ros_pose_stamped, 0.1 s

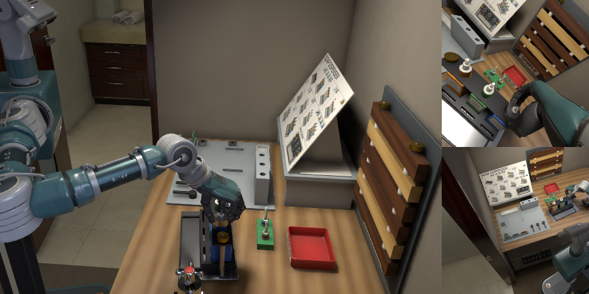R 532 -391 155, 0 1 -100, 100 4 0, 28, tips 14 25 124, 24 68 125, 6 68 125, -9 41 58, -21 40 52. Base. Camera 375 -1134 750, 18 86 -47, 98 -19 2
pose: {position: {x: 0.5324, y: -0.3911, z: 0.1554}, orientation: {x: -0.692, y: -0.722, z: -0.004, w: 0.003}}
gripper: {position: 0.0278}
thumb: {thumb_x: 0.0141, thumb_y: 0.0250, thumb_z: 0.1240}
index: {index_x: 0.0239, index_y: 0.0676, index_z: 0.1250}
middle: {middle_x: 0.0065, middle_y: 0.0679, middle_z: 0.1251}
ring: {ring_x: -0.0094, ring_y: 0.0406, ring_z: 0.0575}
little: {little_x: -0.0212, little_y: 0.0404, little_z: 0.0522}
base: {forward: 0.0000, left: 0.0000, turn_left: 0.000}

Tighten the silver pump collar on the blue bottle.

pose: {position: {x: 0.5327, y: -0.3896, z: 0.1546}, orientation: {x: -0.822, y: -0.569, z: 0.000, w: 0.001}}
gripper: {position: 0.0128}
thumb: {thumb_x: 0.0180, thumb_y: 0.0462, thumb_z: 0.1179}
index: {index_x: 0.0220, index_y: 0.0564, index_z: 0.1220}
middle: {middle_x: 0.0055, middle_y: 0.0569, middle_z: 0.1211}
ring: {ring_x: -0.0104, ring_y: 0.0416, ring_z: 0.0565}
little: {little_x: -0.0209, little_y: 0.0405, little_z: 0.0520}
base: {forward: 0.0000, left: 0.0000, turn_left: 0.001}
